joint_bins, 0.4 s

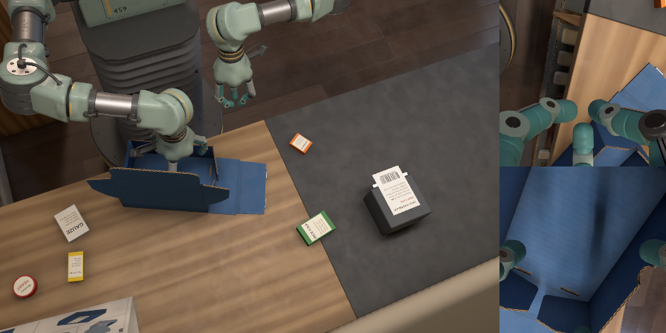R joints 107 14 -104 85 -103 99 64, 528 -32 936, 1 0 -100, -89 45 -1, 104, tips 0 -60 147, 52 30 147, -52 30 147. L joints 102 39 -84 126 -128 117 92, 435 152 969, 23 1 -97, 69 70 18, 12, tips 0 14 147, 12 -7 147, -12 -7 146. Torso joints 276. Base. Camera 1010 -113 2024, -34 20 -92, 37 93 6

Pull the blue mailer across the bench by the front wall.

114 141 122 148 118 114 136 254 128 112 127 143 137 127 114 137 127 128 128 128 128 128 128 128 22 128 128 128 128 128 128 128 128 128 128 128 128 128
